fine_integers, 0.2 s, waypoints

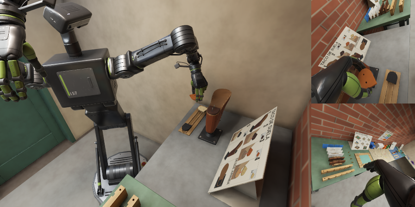R 425 35 607, 0 0 -100, 100 0 0, 96, tips 15 -12 123, 21 106 124, 4 106 125, -13 107 122, -28 104 102. L 45 592 236, 1 0 -100, -100 -9 -1, 56, tips 15 -11 124, 24 -82 125, 6 -82 125, -10 -43 56, -22 -42 51. Base. Camera 831 333 781, -82 2 -58, 9 99 -10
42506,3513,60747,22206,22222,-47,9600,1495,-1202,12307,2111,10563,12424,395,10632,12533,-1254,10667,12163,-2815,10435,10223,4525,59229,23572,-23158,21194,-141,5595,1511,-1076,12438,2374,-8183,12522,626,-8160,12512,-982,-4312,5586,-2176,-4160,5135,0,0,0

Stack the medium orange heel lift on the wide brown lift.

42509,3491,60749,22211,22228,-42,9600,1492,-1200,12307,2113,10562,12425,393,10631,12533,-1256,10666,12164,-2816,10434,10224,7344,60678,27252,-20932,23424,-145,4125,1614,-2814,12247,2272,-7245,12460,628,-7124,12316,-993,-4340,5567,-2138,-4160,5134,4,-2,-2
